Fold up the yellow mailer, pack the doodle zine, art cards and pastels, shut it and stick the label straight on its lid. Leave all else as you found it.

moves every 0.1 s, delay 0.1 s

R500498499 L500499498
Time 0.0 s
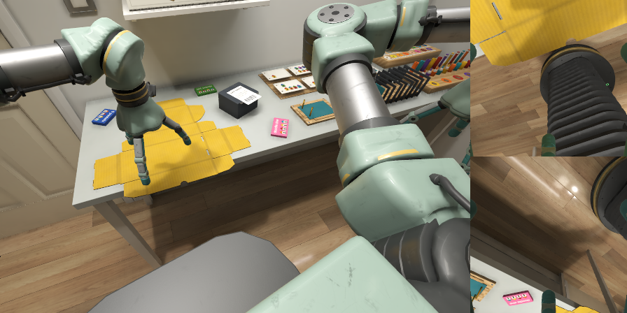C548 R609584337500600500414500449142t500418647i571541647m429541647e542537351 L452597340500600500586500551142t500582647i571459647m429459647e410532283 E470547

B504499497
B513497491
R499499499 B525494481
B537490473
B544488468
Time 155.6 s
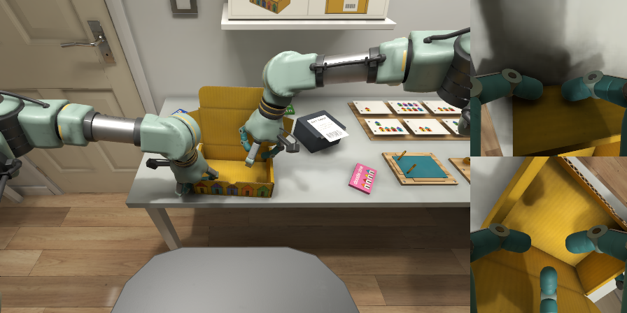C548 R514611351479598498403479490037t500473633i523513632m477513632e584533320 L471630344500597524448479583027t500522630i518494630m480489632e405556314 E500547

L499465501t500508502i507493502m495496500
L499464502499499500500t500503501i503497501m499499500
L500464502498495498500t500506501i505496501m496497501
L500466502497490496500t500503500i503498500m498499500
L501471503495482492500t500502500m498499500
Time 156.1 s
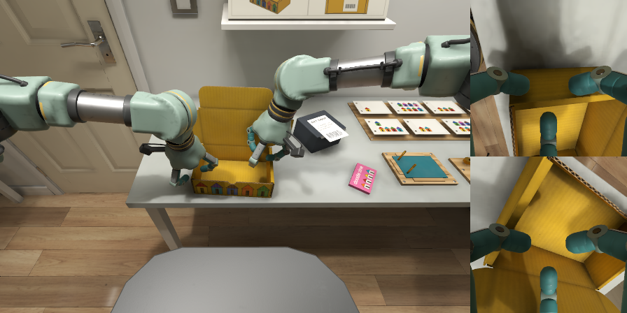C548 R516611350476597500403476498037t500473633i523513632m477513632e590534318 L471617344500597523446480582044t500530633i526486633m474485633e405547313 E500547

L502476504493475489500i499500500m500501500
L505483505491469487500t500498500i496502499m504503499
L510490506489466487500i498501500m502501500
L514495507487465488500t500497499i496502498m504502498
L518498507487465488500t500498500i500500501m500499500
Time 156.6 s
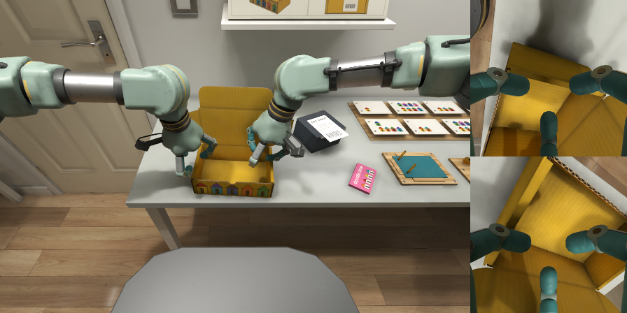C548 R516611350476597500403476497037t500473633i523513632m477513632e590534318 L473610346507599515420497560041t500530633i524486632m476486632e404541312 E500547

L519500507486465488500i500500501m500500501
L519501507486464488500m499500501
L519502506486464488500t500497499i497502499m503502499
L518502506487466489500t500499500i499500500m501500500
L513501504491475492500
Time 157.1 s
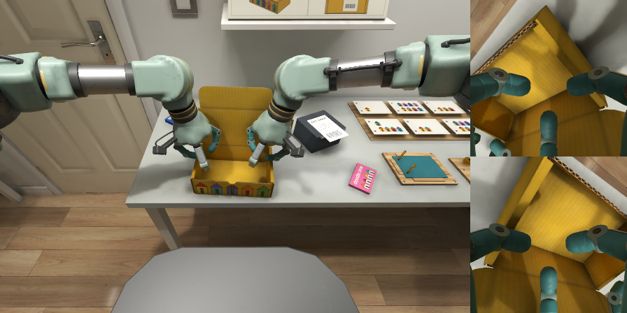C548 R516611350476597500403476497037t500473633i523513632m477513632e590534318 L480611349519598503403518516037t500527632i523487632m477487632e407542314 E500547

L508500502494485495500
hold
hold
hold
hold
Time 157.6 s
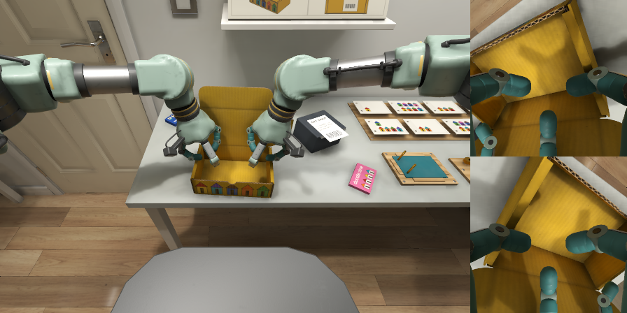C548 R516611350476597500403476497037t500473633i523513632m477513632e590534318 L483611350524597500403524497038t500527632i523486633m477486632e408543314 E500547

hold
hold
L499499498
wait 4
R499498494500504500500
R499500489500507500500 L500500499
R499508489500507500500 L499507498501503500500
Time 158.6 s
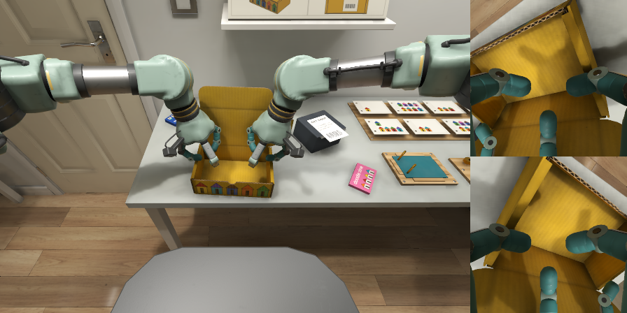C548 R516611350476597500403476499037t500473633i523513632m477513632e590534318 L482611350524597500403524498038t500527632i523486633m477486632e408543314 E500547

R500517492 L499515497501506500500
R500522496 L499519497500507500500
R500523498e496514505 L500519498500505500500
R500520499 L500516499
R499523499 L500516499
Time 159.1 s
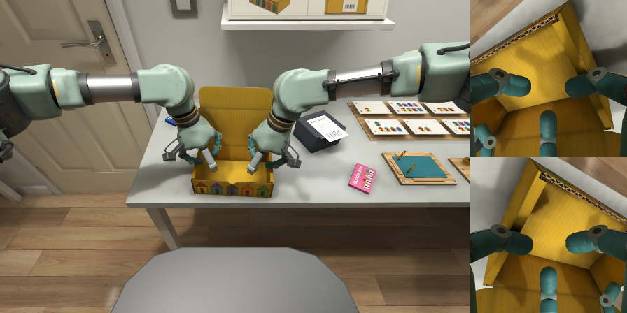C548 R516616348476597502403476504035t500475630i523513632m477513632e590535319 L482616350524597499403524503037t500526631i523486633m477486632e408546315 E500547

R498522499 L501516500t500502503
Rt500495506
Rt500493508 Lt500504505
R497517499498500503500t500492510 L502512500t500505506
R498504499t500491511 L501499499t500506507
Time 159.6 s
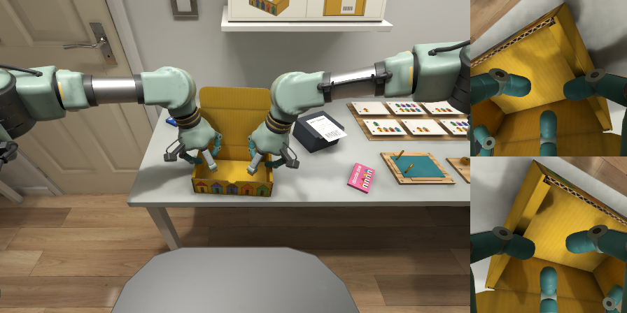C547 R516617350479598503402479504034t500477626i523513632m477513632e588535322 L482617352522598500402522504036t500524628i523486633m477486632e409547318 E500547

R500490498t500489512i501501500m499501500 L497484499499502497500t500507508i501500500m499500500
R508483496499497504500t500488511 L487473497500508498500t500508508
R520481493500494502500t500485509i503502500m496502500 L474466496503516500500t500509505i503499500m497499500
R535485490502489500500t500487505 L464464495506528502500t500506501i502499500
R546492488503485498500t500492502i503501500 L457467496508537503500t500500497i502499500m497498500
